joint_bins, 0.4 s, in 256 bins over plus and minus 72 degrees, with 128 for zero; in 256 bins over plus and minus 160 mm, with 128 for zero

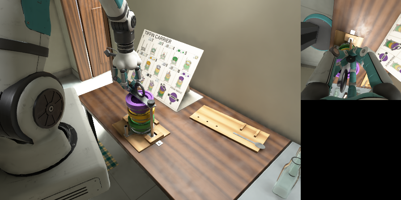R joints -46 23 119 0 39 72, 375 332 942, 0 0 -100, 90 -43 0, 20, tips 0 -18 146, 13 -11 145, 15 9 145, -4 18 145, -19 1 146. Torso joints 708. Base. Camera 133 -368 1384, 35 74 -57, 89 -45 -3

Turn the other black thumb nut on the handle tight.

128 128 128 128 128 128 8 128 128 128 130 132 128 125 131 129 125 126 127 130 123 127 128 128 128 128
